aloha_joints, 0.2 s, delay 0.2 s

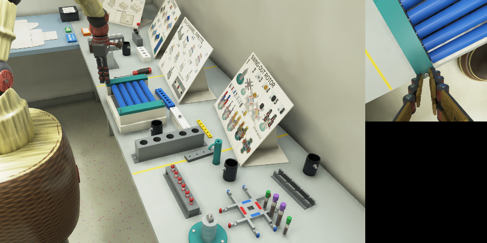R joints -56 36 31 73 0 39 -99, 397 544 124, 0 0 -100, -41 -91 0, 13. Torso joints 338. Base. Camera 205 -851 886, 31 75 -59, 93 -36 3
[-0.980, 0.627, 0.549, 1.274, -0.008, 0.684, -1.730, 0.10, 0.338, 0.000, 0.000, 0.000]

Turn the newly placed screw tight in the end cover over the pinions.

[-0.971, 0.615, 0.556, 1.289, -0.003, 0.674, -2.723, 0.05, 0.338, 0.000, 0.000, 0.000]
